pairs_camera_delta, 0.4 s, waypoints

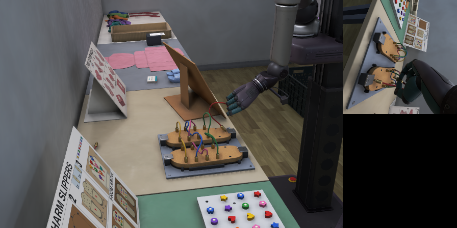R 210 -6 1352, -65 46 61, -46 39 -79, 1, tips 18 35 107, 19 56 107, 7 45 63, -11 43 55, -22 42 50. Base. Camera 689, -4 -91 -42

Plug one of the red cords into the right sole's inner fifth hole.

position x=-29 y=+50 z=+22 rotation rx=+2.3 ry=-1.6 rz=+4.3 grip=-1 thumb thumb_x=+1 thumb_y=+7 thumb_z=-2 index index_x=+2 index_y=-9 index_z=-6 middle middle_x=+0 middle_y=+0 middle_z=+0 ring ring_x=+0 ring_y=+0 ring_z=+0 little little_x=+1 little_y=+0 little_z=+1 | base forward=+0 left=+0 turn_left=+0.0
